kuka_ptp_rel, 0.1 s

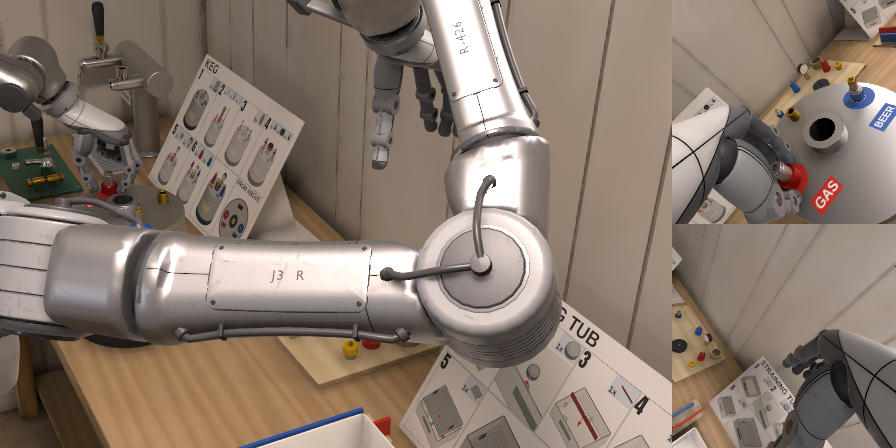R joints 60 86 -15 113 -94 98 -139, 499 -332 538, 0 0 -100, 100 0 0, 104, tips 9 -10 133, 25 112 135, 7 113 135, -11 113 131. L joints 83 82 -105 116 80 -23 14, 614 333 222, -2 1 -100, -75 66 2, 27, tips 15 -29 134, 26 -73 135, 7 -72 135, -11 -45 63. Torso joints 777. Base. Camera -356 -888 980, 70 53 -48, 62 -79 3

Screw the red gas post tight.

R: PTP_REL {A1 -0.07, A2 0.03, A3 0.03, A4 -0.03, A5 0.01, A6 -0.05, A7 -0.05}
L: PTP_REL {A1 -3.51, A2 0.06, A3 3.39, A4 1.38, A5 -9.17, A6 -4.59, A7 13.22}
L: GRIP(27.1)
L: SET_ring({ring_x 0.0, ring_y 0.4, ring_z 1.1})
